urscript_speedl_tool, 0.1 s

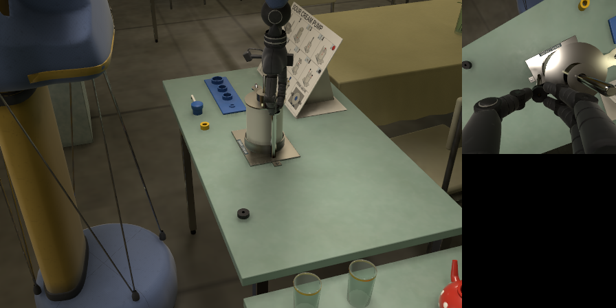R 101 691 1302, -1 100 0, 24 0 97, 19, tips 0 -23 176, 15 17 178, -15 19 178. Base. Camera 876, -2 55 84, 100 3 0

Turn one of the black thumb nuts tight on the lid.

speedl(in_tool([0.000, 0.000, 0.000, 0.00, 0.02, 1.83]), a=5)
rq_move(248)
set_thumb([0.000, 0.000, 0.000])
set_index([0.000, 0.000, 0.000])
set_middle([0.000, 0.000, 0.000])
set_base([0.000, 0.000, 0.00])
